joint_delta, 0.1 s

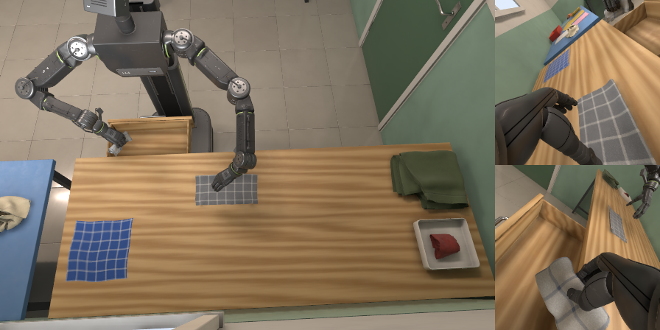R joints 39 63 -65 131 64 -60 -10, 342 -155 847, -5 -16 -99, 30 94 -17, 2, tips 16 35 102, 17 51 105, 3 49 104, -11 47 103, -24 47 92. L joints 72 51 -79 54 120 -69 -78, 588 351 888, 0 0 -100, -34 94 0, 81, tips 12 10 103, 18 -89 104, 3 -90 105, -11 -91 102, -23 -85 87. Torso joints 723. Base. Camera 1063 432 2217, -38 2 -92, 5 100 0

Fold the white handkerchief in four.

R542480502476586464381498t499511496i500491497m500498499r500499499l500500500 L500500500499500500500500t500500500i500499500m500500500r500500500l500498498 B500500500
